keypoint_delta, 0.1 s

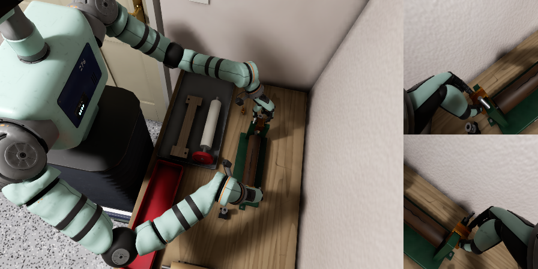R 173 870 211, 5 98 21, 97 0 -23, 14, tips 13 21 104, 13 57 105, 6 38 53. L 237 864 488, -5 98 -21, -97 0 23, 14, tips 12 -22 104, 12 -58 105, 5 -38 53. Base. Camera 1795, 2 90 44, 100 -2 0

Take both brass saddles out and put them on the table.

R500471500514501497487501503t502521494i503479494m500500500 L500466501514500496487500503t502479494i503520494m500500501 B500500500
